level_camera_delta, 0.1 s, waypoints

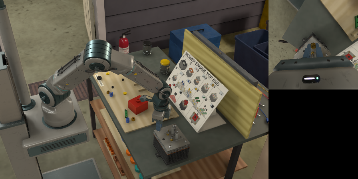R 119 1077 1071, 0 100 0, 33 0 94, 16. Base. Camera 1926, 0 62 78, 100 0 0

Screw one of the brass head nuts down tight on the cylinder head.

R500504501500500500484 B500500500
